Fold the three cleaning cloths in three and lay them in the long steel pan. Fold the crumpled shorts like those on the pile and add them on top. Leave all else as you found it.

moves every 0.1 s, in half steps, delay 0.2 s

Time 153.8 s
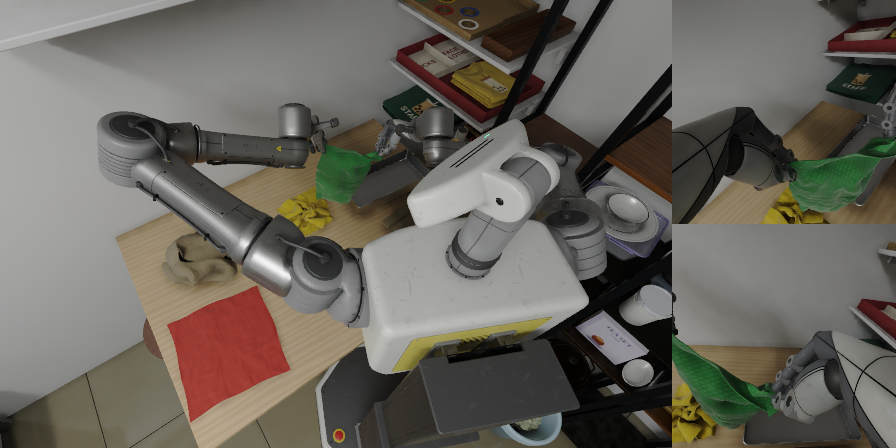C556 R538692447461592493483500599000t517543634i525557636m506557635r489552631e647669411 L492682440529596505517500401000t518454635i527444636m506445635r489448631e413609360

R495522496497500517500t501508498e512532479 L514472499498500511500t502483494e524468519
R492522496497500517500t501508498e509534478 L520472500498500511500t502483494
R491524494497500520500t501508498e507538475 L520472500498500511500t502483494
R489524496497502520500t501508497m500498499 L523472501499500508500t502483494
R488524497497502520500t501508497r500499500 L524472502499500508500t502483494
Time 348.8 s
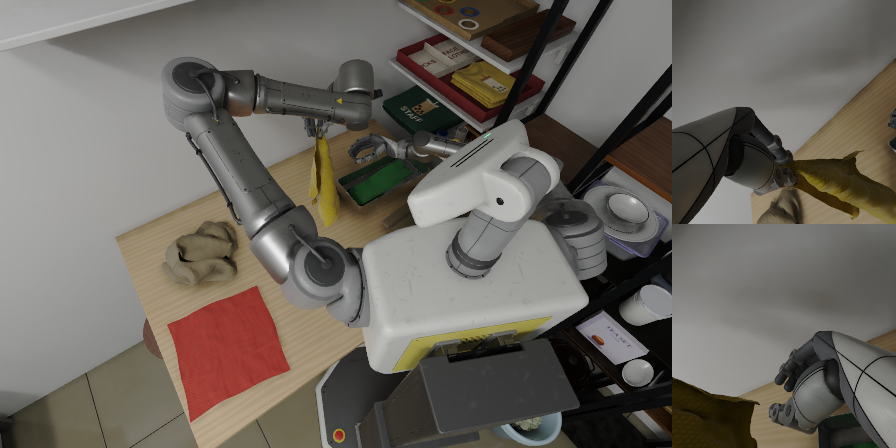C556 R519717467414532461459500591024t515531634i525571635m507571635r489571632e640677411 L490666440480597486559500419000t517459636i525446636m507446637r489449631e438599383

R486492501500506503500 L504498502500484500500t502479492
R484494499500506503500 L506498501500486500500t502479493e524492512
R484492502498508501500 L506498501501486502500t502479493e528484511
R484494502498508501500 L506498501501484502500t502479493e527484510
R484492502500506503500 L504498502500484500500t502479492e528486511
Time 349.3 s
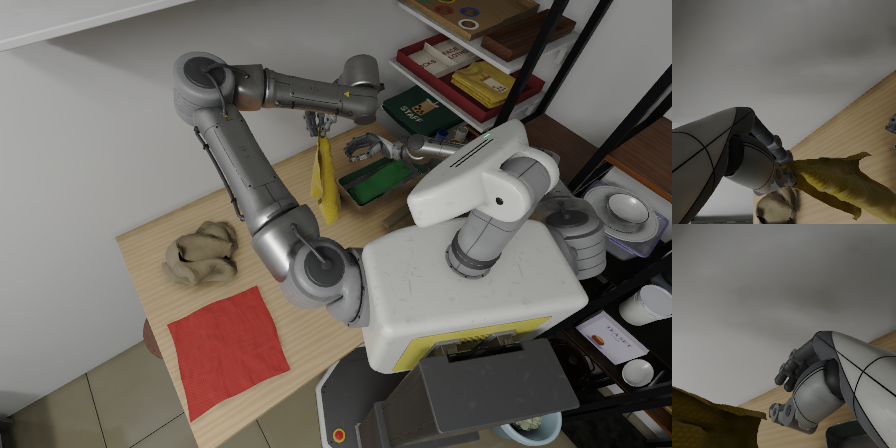C556 R515716468410529467465500594024t515531634i525571635m507571635r489571632e638675413 L491666441482597483569500427000t517459636i525446636m507446637r489449631e442598385

R484494499500506503500 L504500502500486500500t502479492e524486509
R486494501500506503500 L504498502500488500500t502479492e523484508
R489494498498504501500 L504498499500490500500t502479493
R492496499498504501500 L502498499500492500500t502479493e518488504
Lt502479493e514490502
